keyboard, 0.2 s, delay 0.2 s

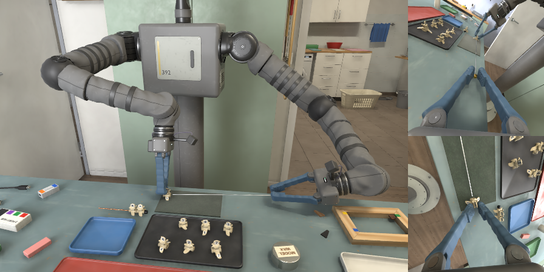R -129 463 685, -3 94 -34, -9 -35 -93, 9. L 209 453 651, -94 29 18, 10 -28 96, 8. Camera 1291, 0 38 92, 100 0 0

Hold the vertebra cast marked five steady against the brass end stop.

R> x1 L> x1
